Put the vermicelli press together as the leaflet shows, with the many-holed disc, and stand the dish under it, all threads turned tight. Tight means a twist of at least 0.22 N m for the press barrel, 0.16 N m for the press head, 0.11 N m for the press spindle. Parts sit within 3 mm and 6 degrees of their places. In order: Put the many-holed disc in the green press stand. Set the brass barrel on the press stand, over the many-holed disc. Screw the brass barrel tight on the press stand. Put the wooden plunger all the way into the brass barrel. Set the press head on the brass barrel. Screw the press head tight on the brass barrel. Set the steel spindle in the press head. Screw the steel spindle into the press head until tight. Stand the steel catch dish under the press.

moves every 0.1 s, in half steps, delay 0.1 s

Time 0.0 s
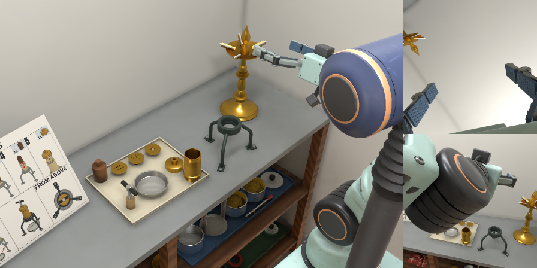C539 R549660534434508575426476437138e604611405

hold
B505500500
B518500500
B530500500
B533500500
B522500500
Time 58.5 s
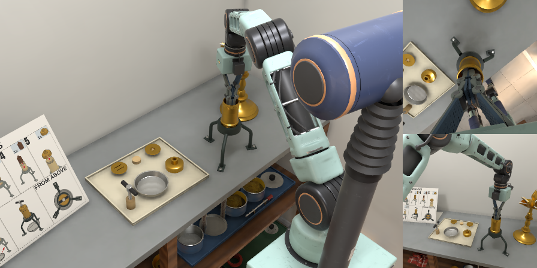C539 R528734576500600500596500529000e539635493

hold
R502474500
R500446500e500488486
R496432501502498500500
R492442501502494500500
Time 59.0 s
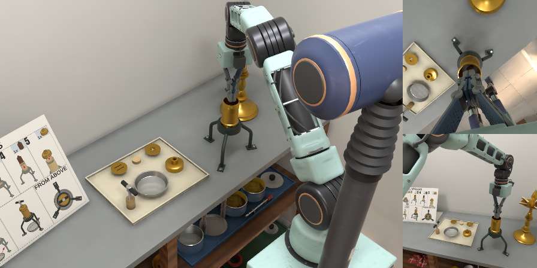C539 R528726576500600501596500529000e539634491

R483464506506484501500
R473488507508476503500
R463498507511470505500
R459502509513468504500
R459504509514466502500
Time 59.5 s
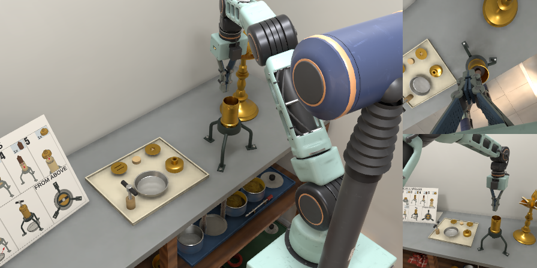C539 R521720577497600508588499547000e539631488

R458508505512466500510
R462512499512466500509
R463516495510466499517
R466522490508464497500
R468528484508464497522
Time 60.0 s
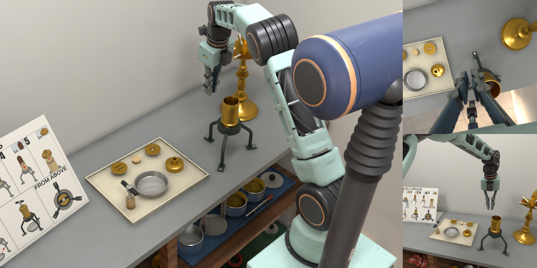C539 R511723578493598517568492573014e538629485

R471534477506464497500
R470536474506464497522
R472540471503464496500
R474542467501466494524
R474544467501466494500
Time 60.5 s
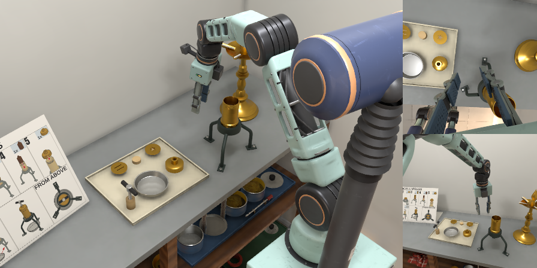C539 R502733571491598518539486591049e538628483

R474544469501464496518
R476544471499464494500
R474544471499464492509
R472544473497466492500
R472546473495466493500
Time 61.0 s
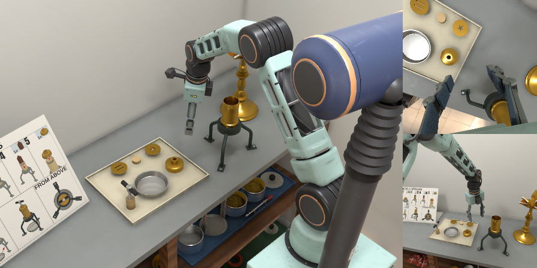C539 R495745562492598515505485599076e535630484

R473544479493466493500
R471544479493466491500
R471544479491466491500
R473544479491466491503
R476544483491470493503e474538517
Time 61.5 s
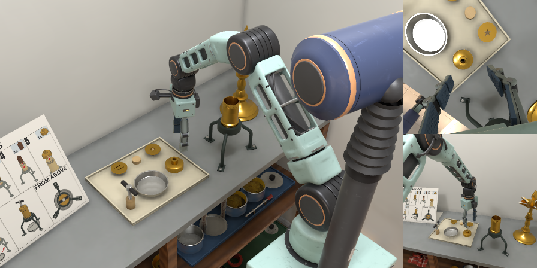C539 R487758556496600506472493596076e530638490

R478542485491474495500
R485542490494482497500
R491542495498492498500
R498526498500498500500
hold
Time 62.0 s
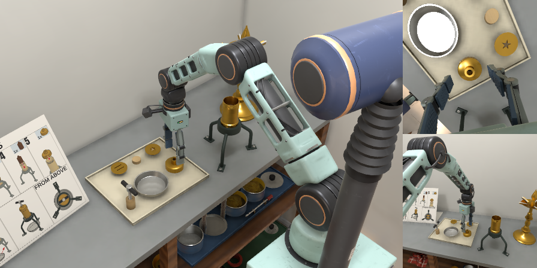C539 R483770553500600500456500590079e524648495

hold
hold
R500524500500500500496
R500548500500500500495
R500552500
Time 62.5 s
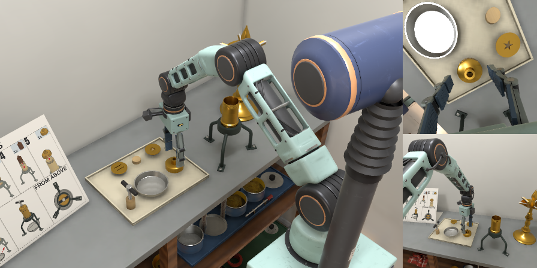C539 R483773553500600500455500590077e524649495

R500538502
R502520500
R500506500
hold
R500500500500500500475
hold
